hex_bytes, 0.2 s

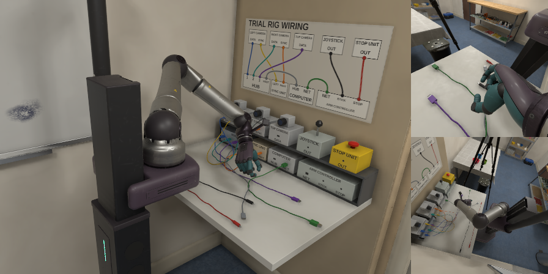R 225 586 1114, 46 86 -22, -44 1 -90, 20, tips 17 22 106, 17 72 108, 6 44 74, -10 40 66, -22 39 60. Base. Camera 683, 1 36 93, 100 -4 0

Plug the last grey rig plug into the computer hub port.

8049437D8718809990CA7800800800800800800800800800800800800800800800800800800
